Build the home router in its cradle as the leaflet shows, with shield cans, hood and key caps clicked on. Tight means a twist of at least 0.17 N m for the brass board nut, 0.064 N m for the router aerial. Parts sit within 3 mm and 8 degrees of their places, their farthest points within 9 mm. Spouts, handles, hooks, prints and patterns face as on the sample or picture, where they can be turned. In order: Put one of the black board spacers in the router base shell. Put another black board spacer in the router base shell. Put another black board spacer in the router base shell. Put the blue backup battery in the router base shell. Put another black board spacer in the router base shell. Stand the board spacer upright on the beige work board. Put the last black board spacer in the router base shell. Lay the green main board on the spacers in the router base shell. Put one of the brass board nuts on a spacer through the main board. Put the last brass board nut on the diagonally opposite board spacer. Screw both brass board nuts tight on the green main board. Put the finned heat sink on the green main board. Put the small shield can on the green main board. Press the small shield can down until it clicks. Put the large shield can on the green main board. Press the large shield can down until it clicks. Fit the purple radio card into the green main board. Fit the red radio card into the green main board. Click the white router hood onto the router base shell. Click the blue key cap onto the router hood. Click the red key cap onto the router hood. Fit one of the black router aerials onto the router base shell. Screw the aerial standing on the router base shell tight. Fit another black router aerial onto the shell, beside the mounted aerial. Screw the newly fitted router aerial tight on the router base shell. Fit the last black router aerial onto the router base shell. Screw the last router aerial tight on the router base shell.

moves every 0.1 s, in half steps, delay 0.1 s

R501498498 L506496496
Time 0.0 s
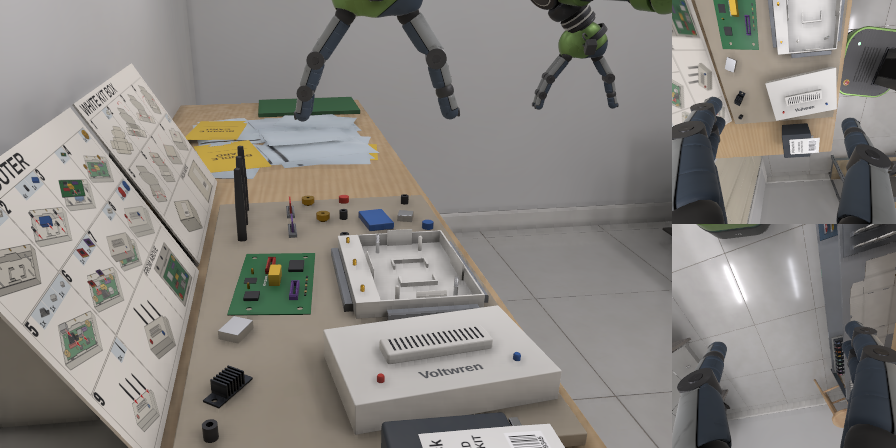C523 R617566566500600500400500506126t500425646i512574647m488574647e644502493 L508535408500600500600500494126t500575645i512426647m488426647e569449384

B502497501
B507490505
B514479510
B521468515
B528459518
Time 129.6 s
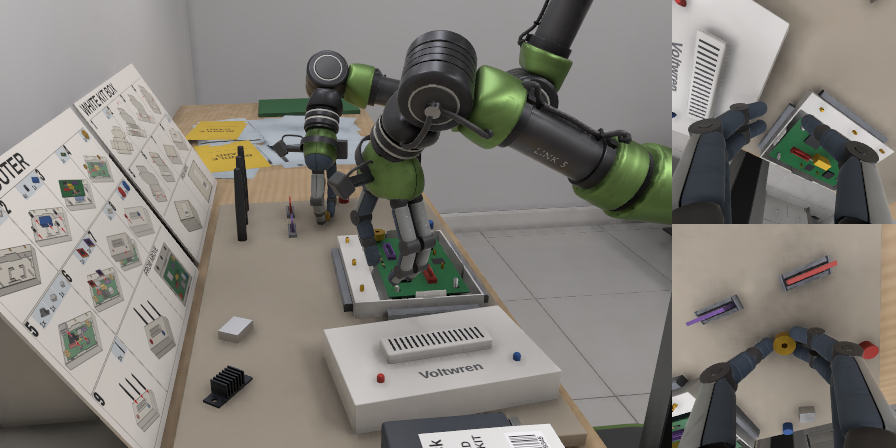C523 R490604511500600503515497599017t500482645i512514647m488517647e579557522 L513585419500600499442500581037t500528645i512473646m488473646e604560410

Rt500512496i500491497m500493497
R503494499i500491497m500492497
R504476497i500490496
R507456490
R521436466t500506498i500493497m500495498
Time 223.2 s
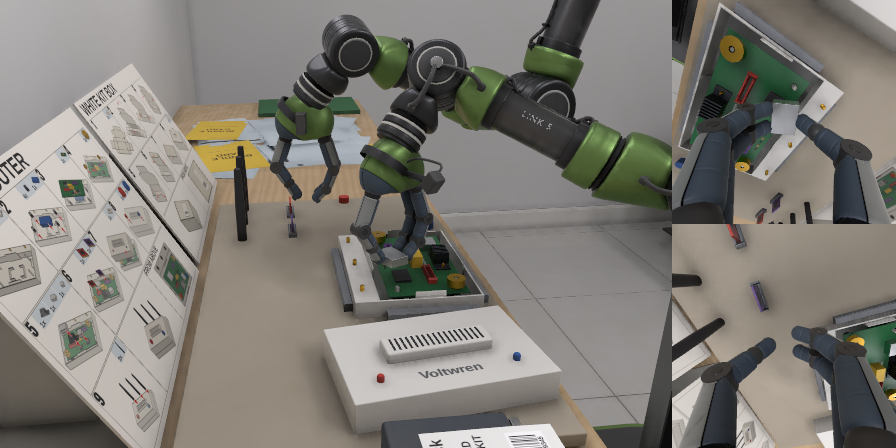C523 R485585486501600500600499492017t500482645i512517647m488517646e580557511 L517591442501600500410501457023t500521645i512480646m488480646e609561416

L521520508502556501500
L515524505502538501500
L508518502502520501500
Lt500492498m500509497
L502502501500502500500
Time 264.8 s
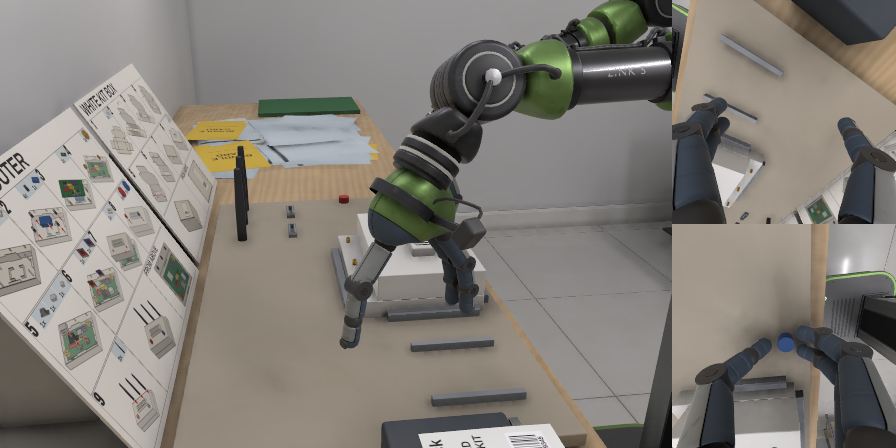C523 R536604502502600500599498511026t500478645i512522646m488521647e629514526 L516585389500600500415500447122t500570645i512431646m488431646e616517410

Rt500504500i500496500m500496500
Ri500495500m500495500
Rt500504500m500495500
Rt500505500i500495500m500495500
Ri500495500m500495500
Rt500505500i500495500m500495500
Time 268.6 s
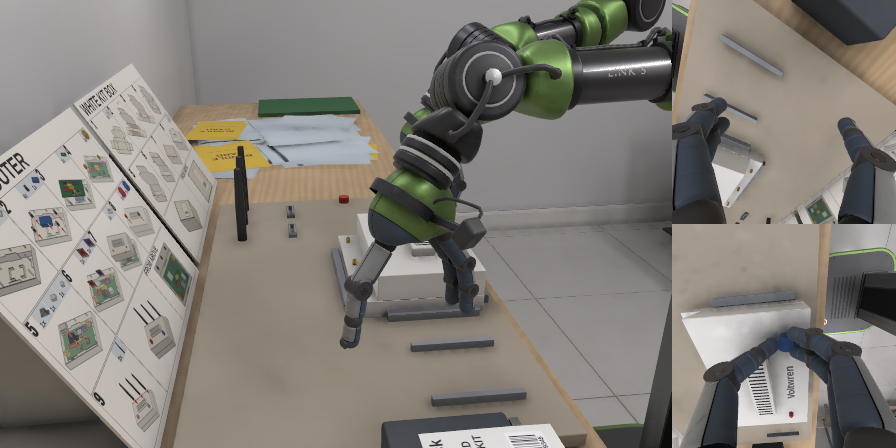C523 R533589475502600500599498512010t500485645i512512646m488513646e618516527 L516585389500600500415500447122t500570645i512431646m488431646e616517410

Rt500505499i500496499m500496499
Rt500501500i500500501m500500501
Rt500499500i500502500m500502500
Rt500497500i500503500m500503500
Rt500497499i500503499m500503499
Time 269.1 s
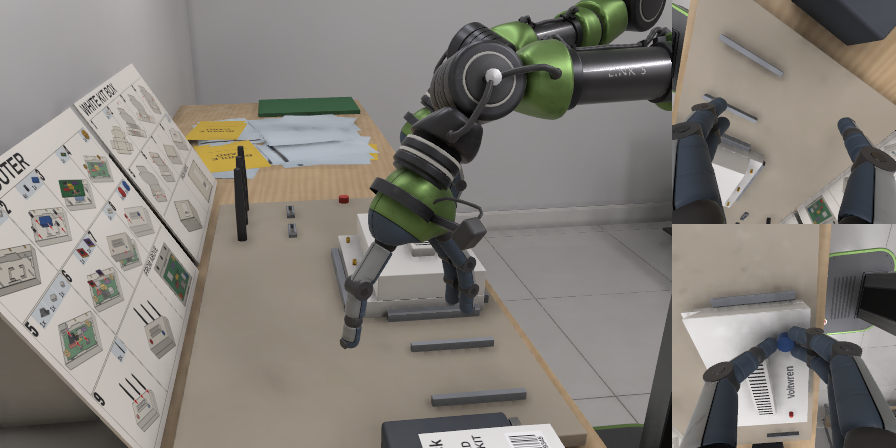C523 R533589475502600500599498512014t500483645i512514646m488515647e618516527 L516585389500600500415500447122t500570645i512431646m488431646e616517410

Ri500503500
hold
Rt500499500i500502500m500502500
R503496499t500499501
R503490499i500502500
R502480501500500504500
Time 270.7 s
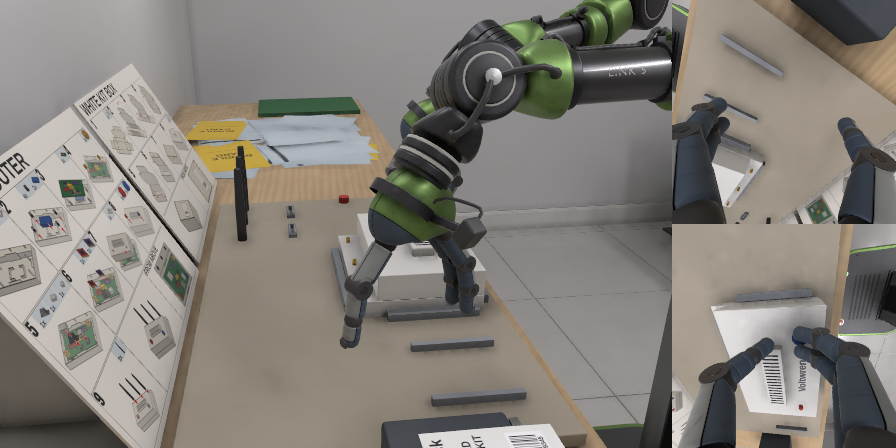C523 R529586474489599498599512512020t500480645i512518645m488517645e620516529 L516585389500600500415500447122t500570645i512431646m488431646e616516410

R499526502
R499528502i500502502m500502502
R497530501i500503503m500503503
R497530501i500504504m500504504
Rm500505504
R497526501501502503500i500505505m500506505
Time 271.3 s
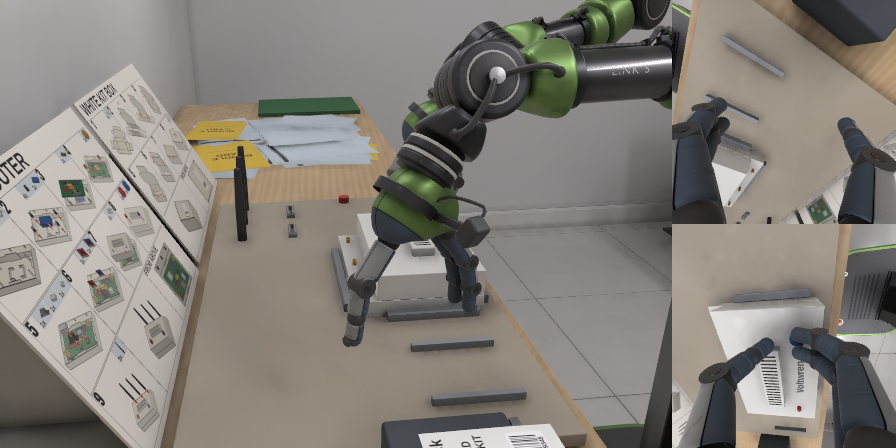C523 R530586474489599498599511512018t500480645i512515644m488515644e620516529 L517585389500600500415500447122t500570645i512431646m488431646e616516410

R496516500i500507505m500507505
R496504500i500507505m500508505
R495492502i500508505m500509505
R499488502m500508504
R502490501i500506503
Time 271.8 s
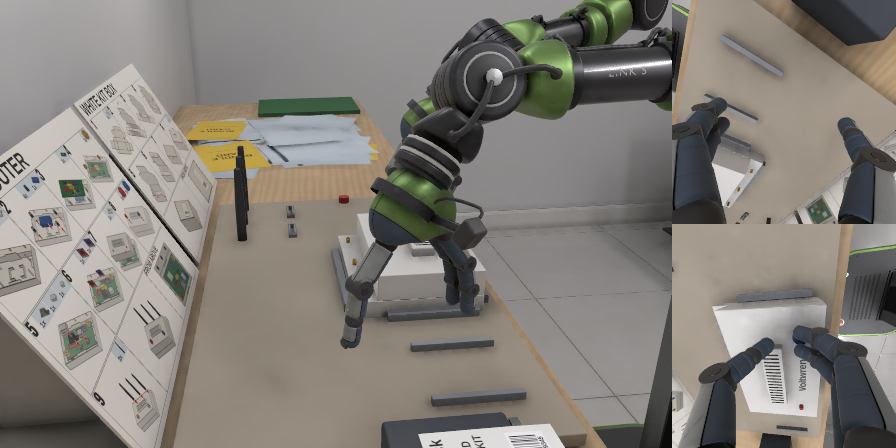C523 R529584474488599499599512511023t500480645i512521649m488521649e620516529 L516585389500600500415500447122t500570645i512431646m488431646e616517410

Rm500504501
Ri500501500m500501499
R504498502i500497498m500496498
Ri500495497m500495497
R496496509t500497500i500499497m500499498
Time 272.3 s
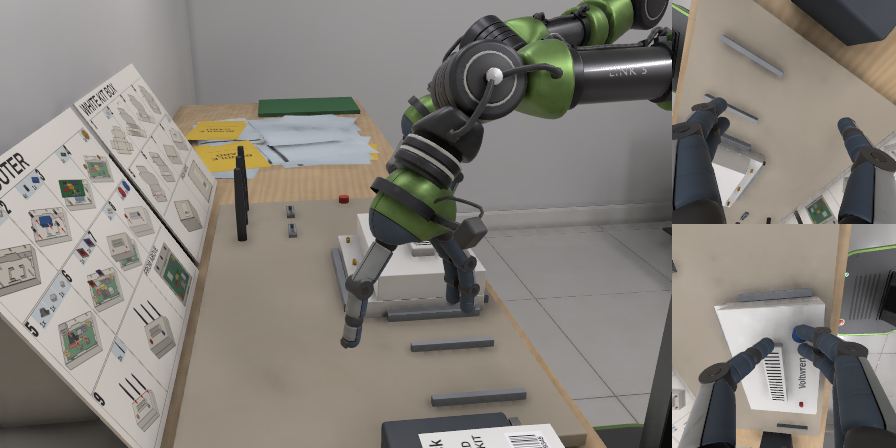C523 R529584474488599499599512511023t500480645i512521648m488521648e620516529 L516585389500600500415500447122t500570645i512431646m488431646e616517410

R490488522499504497500
R479488548499510497500
R465498578498516495500
R452512606499520493500
R442522621497524492500
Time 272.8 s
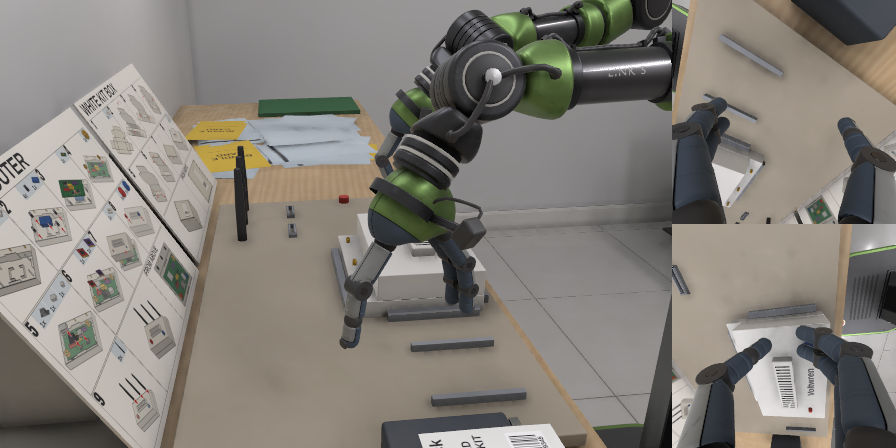C523 R525583483490600498599510505027t500478646i512521646m488521647e622516528 L516585389500600500415500447122t500570645i512431646m488431646e616517410

R440528626499526493500
R439530628499526493500
R438530630502526492500
R440530631502526492500
R441530629502528492500
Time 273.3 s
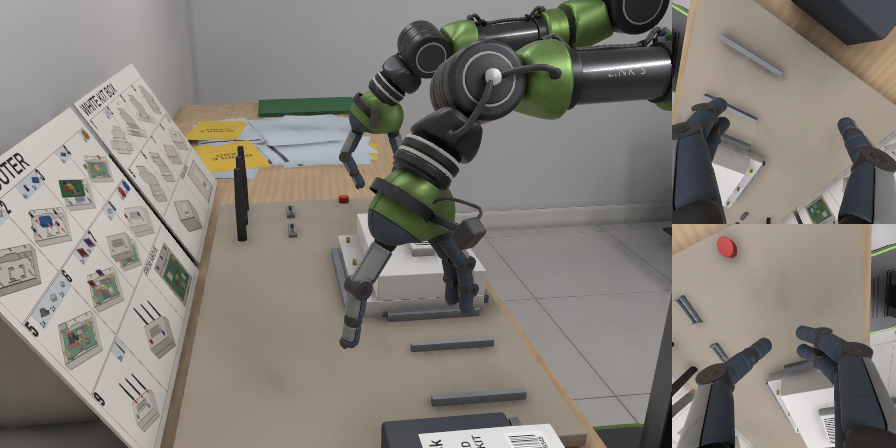C523 R510590513497600498599502484027t500477646i512521646m488521647e613517521 L516585389500600500415500447122t500570645i512431646m488431646e616517410

R443532624502526492500
R451532607503522495500
R463530582502516496500
R477522553504510497500
R490512526503506499500
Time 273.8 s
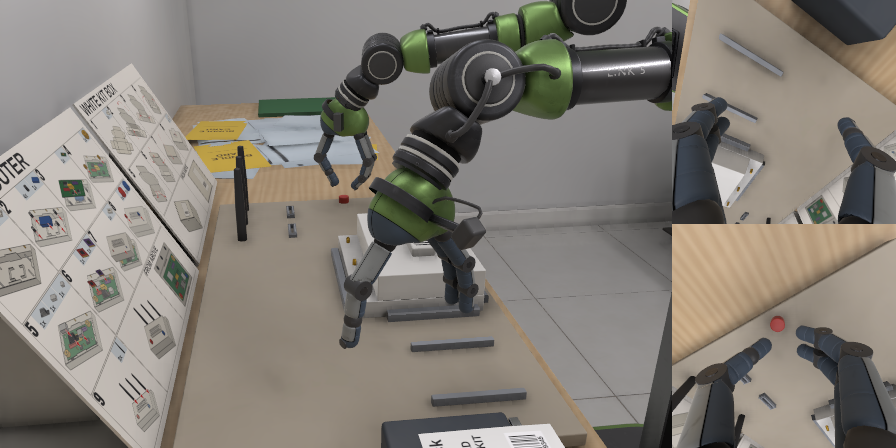C523 R500596534502600498595498470027t500477646i512521646m488521647e599516521 L516585389500600500415500447122t500570645i512431646m488431646e616517410

hold
hold
hold
hold
R501516498
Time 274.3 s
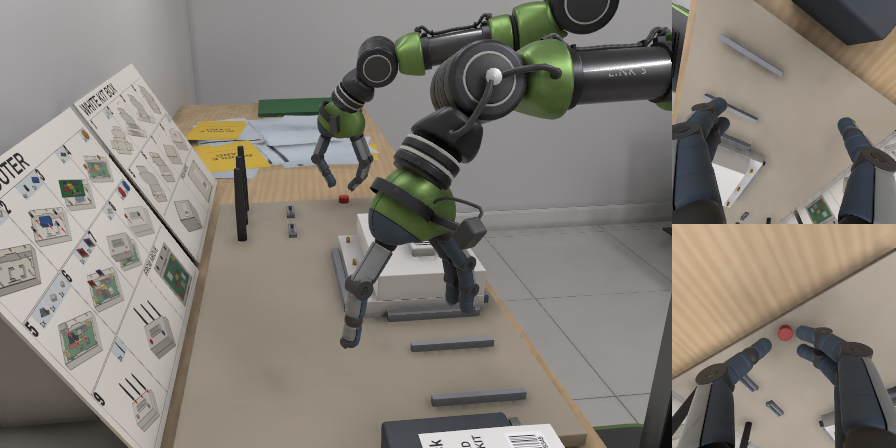C523 R499597536502600499595498468027t500477646i512521646m488521647e598516522 L516585389500600500415500447122t500570645i512431646m488431646e616517410

R501532498
R501538498
R501532498
R503518499
hold
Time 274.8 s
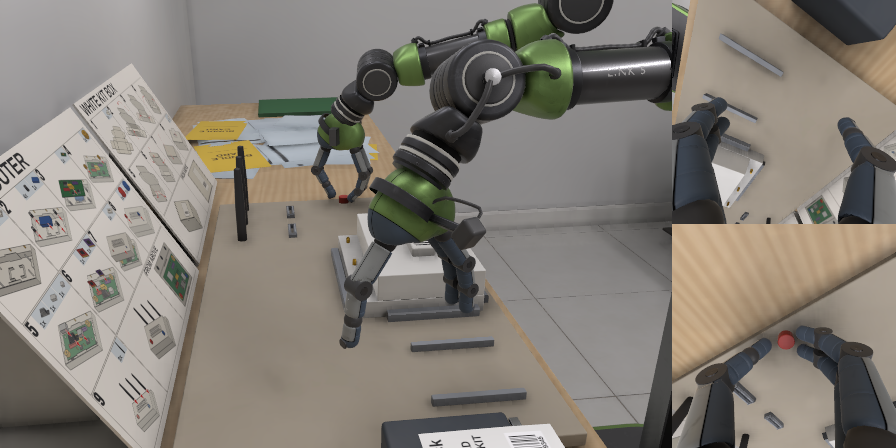C523 R499603535502600499595498468027t500477646i512521646m488521647e596516522 L516585389500600500415500447122t500570645i512431646m488431646e616517410

R503500499
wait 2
Rt500504500i500496500m500496500
Rt500505500i500495500m500495500
Rt500505500m500495500
Rt500505500i500495500m500495500
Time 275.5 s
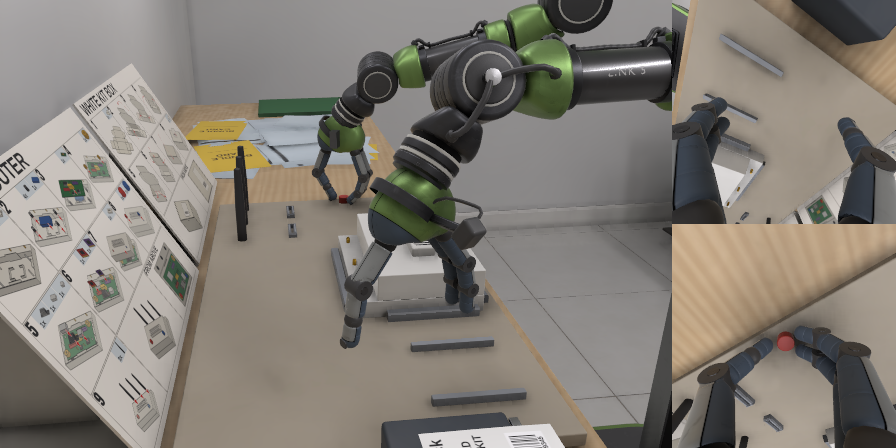C523 R499604535502600499595498468020t500481646i512518646m488518647e595516522 L516585389500600500415500447122t500570645i512431646m488431646e616517410

Rt500505500i500495500m500495500
Rt500505500i500495500m500495500
Rt500501500i500499500m500494500
Rt500503499i500498499m500498499
Rt500508497i500495498m500496498
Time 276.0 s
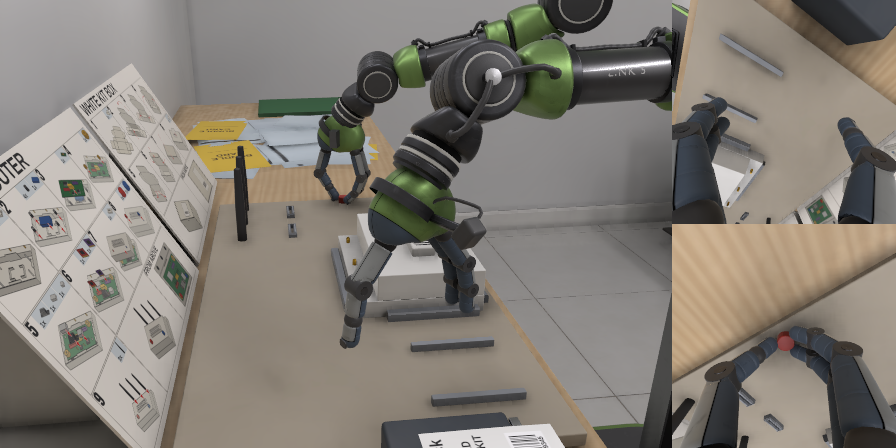C523 R499604535502600499595498468012t500484646i512515647m488513647e595516522 L516585389500600500415500447122t500570645i512431646m488431646e616517410

Rt500511495i500492497m500494497
R500496500t500508497i500494498m500495498
R500478500i500493498m500494498
R501452498
R504416495t500507497
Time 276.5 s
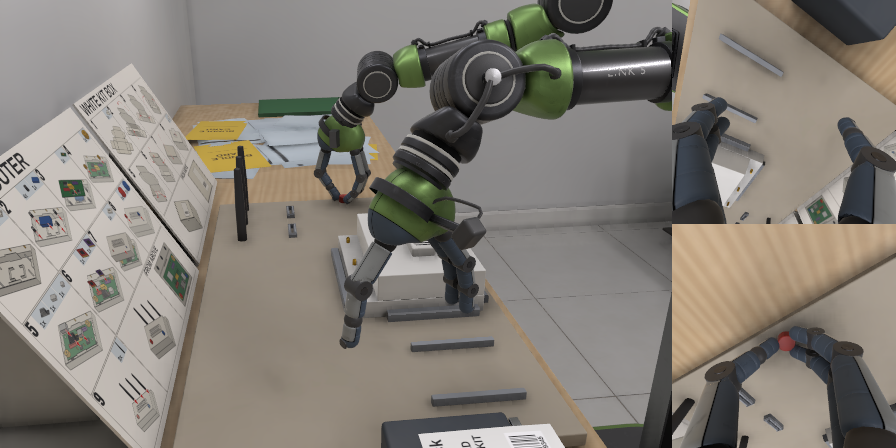C523 R499602535502600499595498468010t500486645i512514647m488513647e596516522 L516585389500600500415500447122t500570645i512431646m488431646e616517410

R510392483
R521396450500496500500t500508497i500492497m500493497
R533422416500492500500t500509497i500491497m500492497
R544458384500490500500t500510496i500490496m500491496
R550482367498490499500m500492497
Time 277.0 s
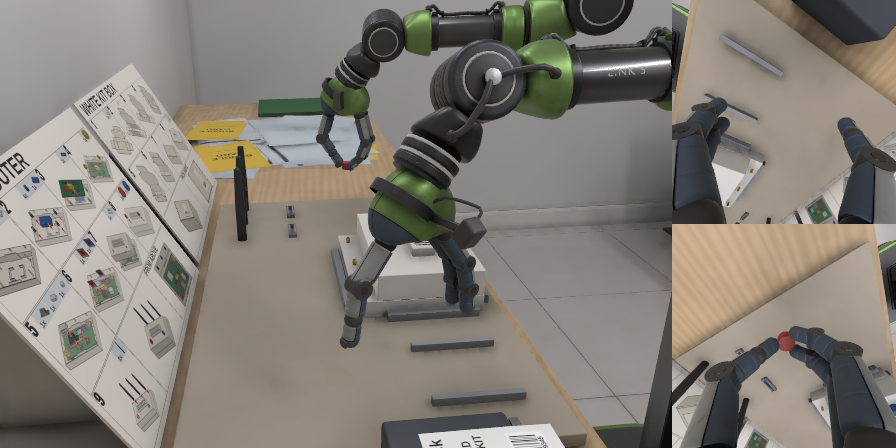C523 R503583526501600500596499471010t500486645i512514647m488513647e606517520 L516585389500600500415500447122t500570645i512431646m488431646e616517410

R554496359499490497500
R555498358498490499500
R555500358498490499500
R555500358498490499500
R555500358498488499500
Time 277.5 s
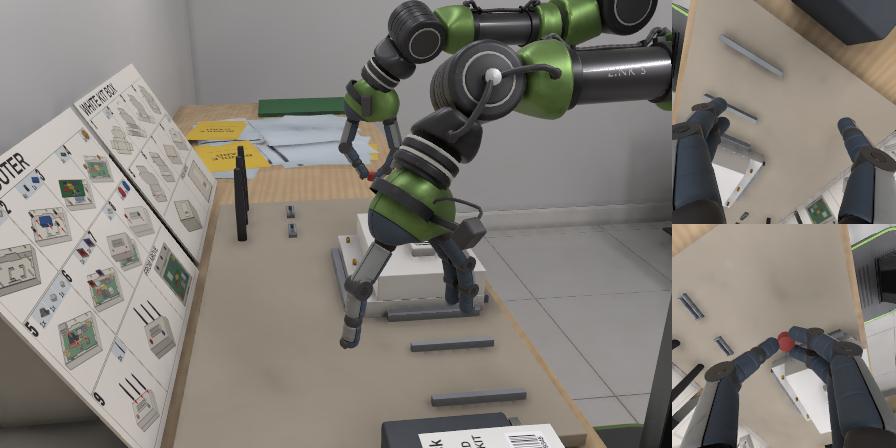C523 R514582496501600500598499478009t500486645i512514647m488512646e611517521 L516585389500600500415500447122t500570645i512431646m488431646e616517410

R555500358498488499500
R555500358498488499500
R555500358498490499500
R553498357498490499500
R554498359498490499500
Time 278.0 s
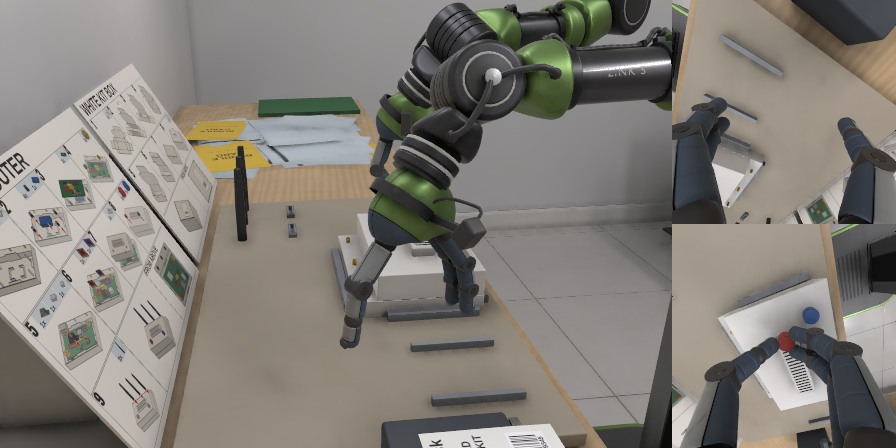C523 R526582465502600500599499486009t500486645i512514647m488512646e607517518 L516585389500600500415500447122t500570645i512431646m488431646e616517410

R550500367498490499500
R545504382500490500500
R535512413
R522520444498496499500
R512518475498498499500
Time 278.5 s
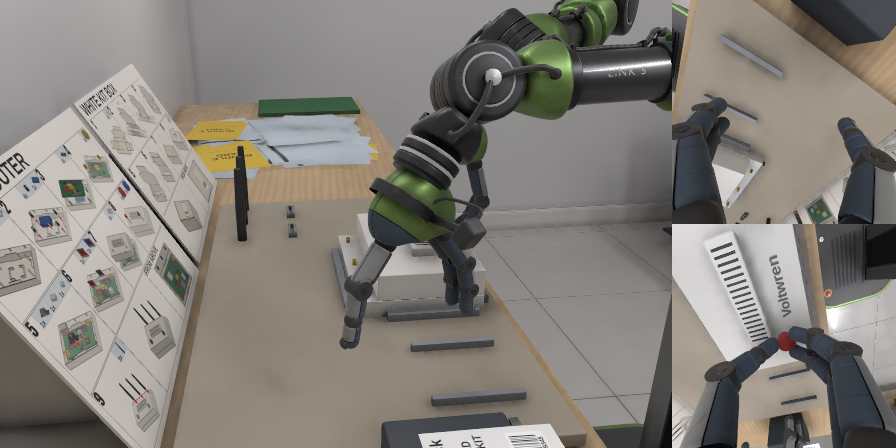C523 R536583440501600501600499493009t500486645i512514647m488512646e601516508 L516585389500600500415500447122t500570645i512431646m488431646e616517410

R504510491
hold
hold
hold
R504502502
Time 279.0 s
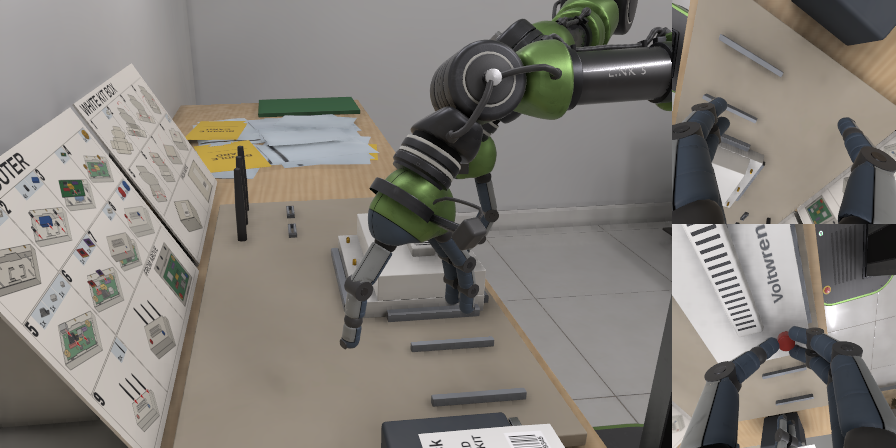C523 R536585437502600500600498494009t500486645i512514647m488512646e600515507 L516585389500600500415500447122t500570645i512431646m488431646e616517410

R504504502
R504508502
R501510503
R502510501
R502510501
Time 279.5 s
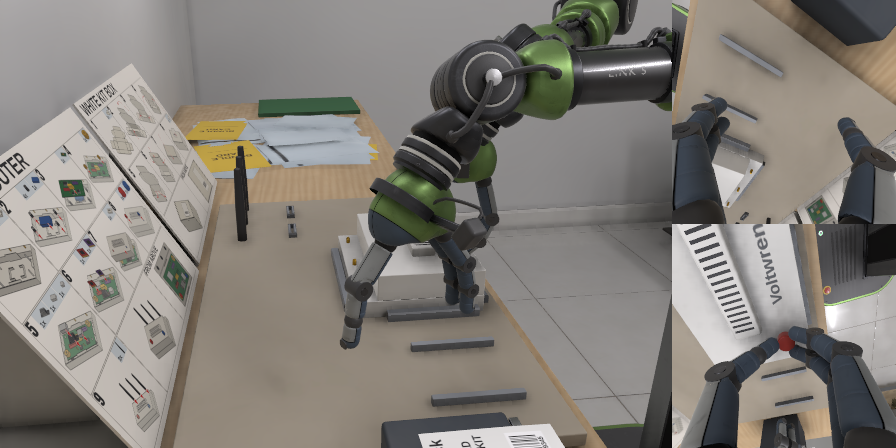C523 R537587438502600500600498493009t500486645i512514647m488512646e600515507 L516585389500600500415500447122t500570645i512431646m488431646e616517410

R502508501
R502510501
hold
R501504503
hold
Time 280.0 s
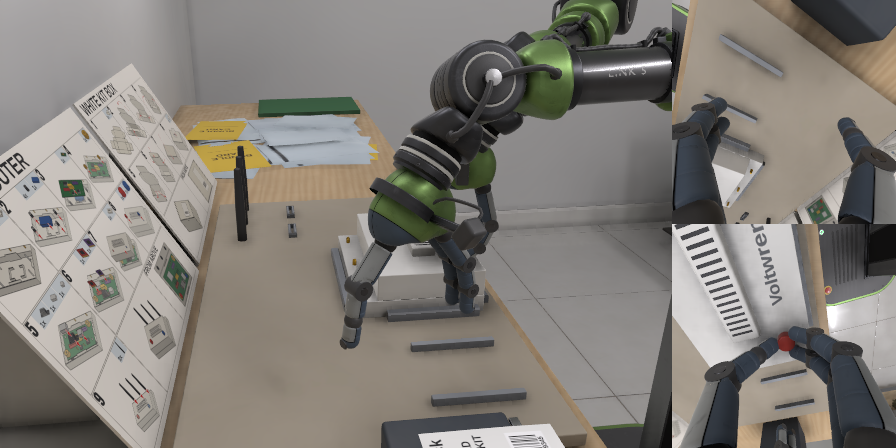C523 R537589437502600500600498494009t500486645i512513646m488512646e600515507 L516585389500600500415500447122t500570645i512431646m488431646e616517410

hold
Rt500505498i500495498m500496498
Rt500500501i500500501m500499500
Rt500499500i500501500m500501500
Rt500497500i500503500m500503500
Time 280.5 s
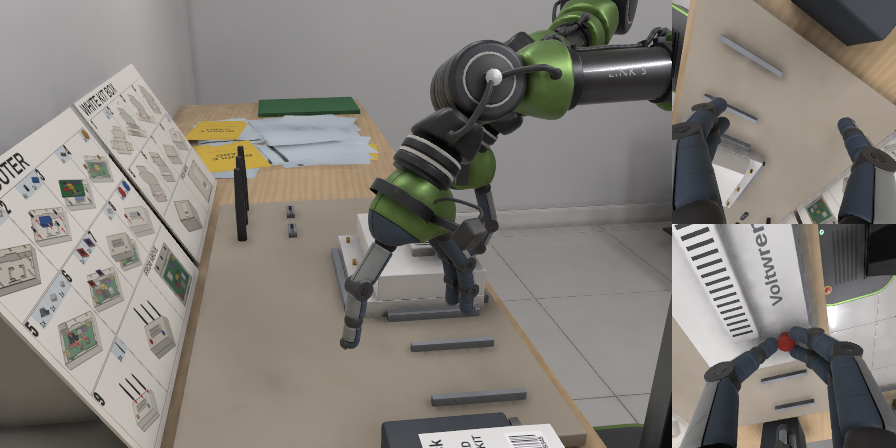C523 R537589437502600500600498494012t500485646i512515647m488513647e600515507 L516585389500600500415500447122t500570645i512431646m488431646e616517410

Ri500503500m500503500
Rt500498500i500503500m500503500
R502500501t500498500
hold
R502496501t500498500
R502490501t500498500
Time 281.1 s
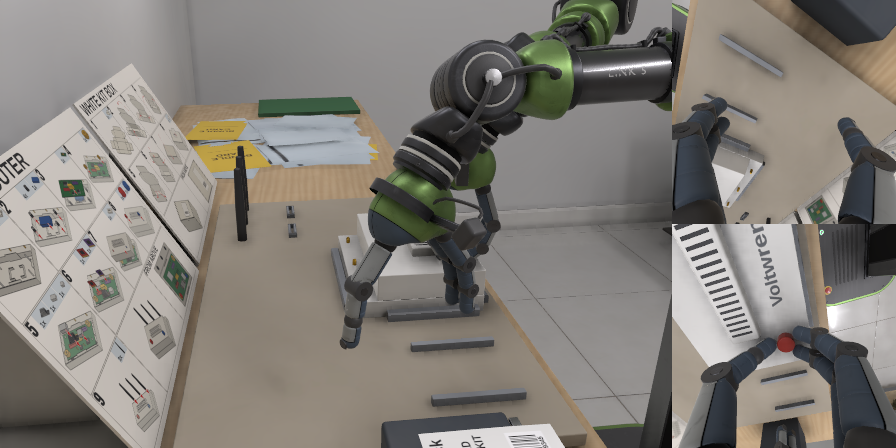C523 R537589438502600500600498494017t500483645i512518647m488517646e600515507 L516585389500600500415500447122t500570645i512431646m488431646e616517410

R502480501499500502500m500501500
R502472501499500506500
R499474502501500512500
R489484504501500516500
R483494503501500516500
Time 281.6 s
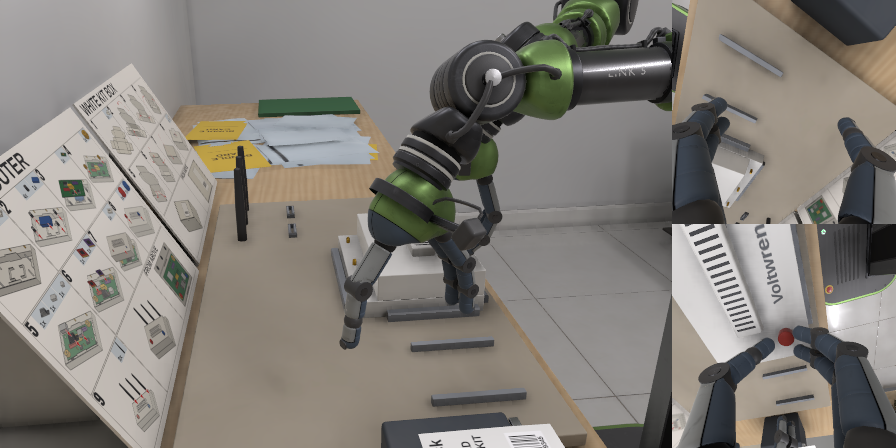C523 R536585438497600500600503494020t500481645i512518647m488518647e601516509 L516585389500600500415500447122t500570645i512431646m488431646e616517410

R481498502501500516500
R488504503501500512500
R495510502
R499516502
R502518501499500502500
